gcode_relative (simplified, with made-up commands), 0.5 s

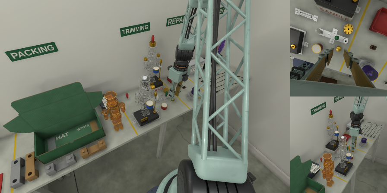R 573 -394 823, 0 0 -100, 18 -98 -1, 48. Camera 49 169 1566, 60 -36 -72, -51 -86 0

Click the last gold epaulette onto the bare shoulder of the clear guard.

G91 G1 X-0.1 Y0.4 Z-23.4
